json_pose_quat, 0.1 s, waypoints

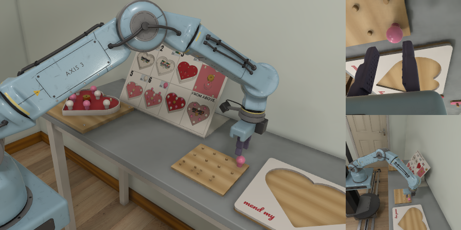R 588 -367 873, -1 0 -100, 100 -2 -1, 34. Base. Camera -73 -570 1303, 73 50 -47, 60 -80 6
{"arm": {"position": [0.588, -0.367, 0.873], "rotation": [0.001, -0.715, -0.699, 0.003], "gripper": 0.034}, "base": [0.000, 0.000, 0.000]}

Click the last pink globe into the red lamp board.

{"arm": {"position": [0.588, -0.369, 0.868], "rotation": [0.001, -0.718, -0.696, 0.005]}}
